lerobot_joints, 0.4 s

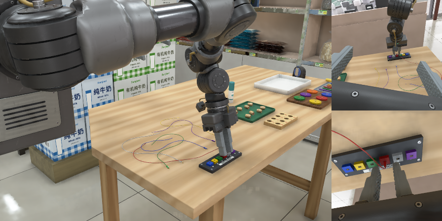R joints 99 4 -132 78 -68 10 -112, 579 -199 37, 2 -30 -95, 100 6 0, 22. L joints 79 46 -79 77 -30 56 -139, 620 179 279, 0 -99 -16, -94 6 -34, 110. Torso joints 697. Camera -103 -704 479, 62 70 -36, 75 -66 0
{"right_j1.pos": 98.5, "right_j2.pos": 4.5, "right_j3.pos": -131.7, "right_j4.pos": 77.7, "right_j5.pos": -68.2, "right_j6.pos": 10.5, "right_j7.pos": -111.7, "right_grip.pos": 20, "left_j1.pos": 78.7, "left_j2.pos": 46.4, "left_j3.pos": -79.5, "left_j4.pos": 77.2, "left_j5.pos": -29.6, "left_j6.pos": 55.6, "left_j7.pos": -139.2, "left_grip.pos": 100, "t1.pos": 696.7}

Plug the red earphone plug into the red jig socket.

{"right_j1.pos": 100.9, "right_j2.pos": 4.2, "right_j3.pos": -130.5, "right_j4.pos": 79.1, "right_j5.pos": -69.8, "right_j6.pos": 12.0, "right_j7.pos": -111.1, "right_grip.pos": 36, "left_j1.pos": 78.6, "left_j2.pos": 46.4, "left_j3.pos": -79.5, "left_j4.pos": 77.3, "left_j5.pos": -29.5, "left_j6.pos": 55.6, "left_j7.pos": -139.2, "left_grip.pos": 100, "t1.pos": 696.8}
